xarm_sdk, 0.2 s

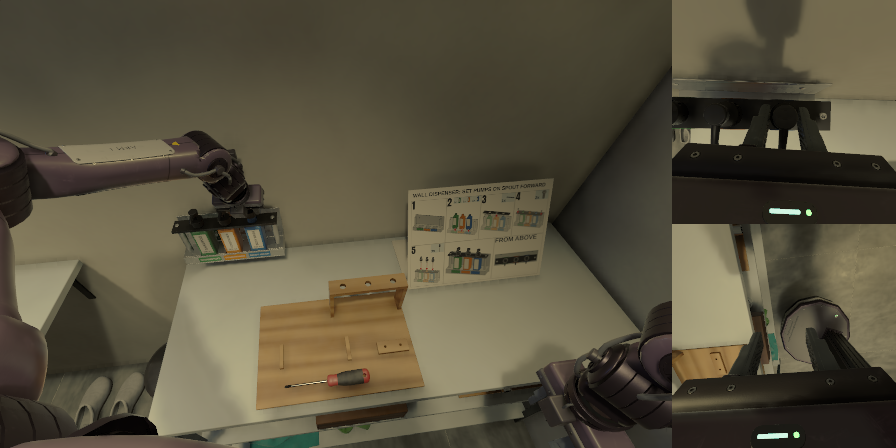R 325 -278 231, 2 -4 -100, -92 -38 0, 50. L 629 408 234, 44 16 -88, 34 -94 0, 31. Base. Head 16 47. Camera 133 22 809, 65 19 -73, 28 -96 0
right.set_servo_cartesian([325.5, -277.6, 230.7, -179.7, -2.6, -67.6])
right.set_gripper_position(388)
left.set_servo_cartesian([628.9, 407.5, 234.3, 179.9, -27.8, 20.1])
left.set_gripper_position(240)
base.move(0.0, 0.0, 0.0)
head.move(16.0, 47.0)

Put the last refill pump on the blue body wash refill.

right.set_servo_cartesian([325.4, -277.6, 230.6, -179.8, -2.6, -67.6])
left.set_servo_cartesian([629.3, 407.5, 229.3, 180.4, -27.8, 19.3])
left.set_gripper_position(202)
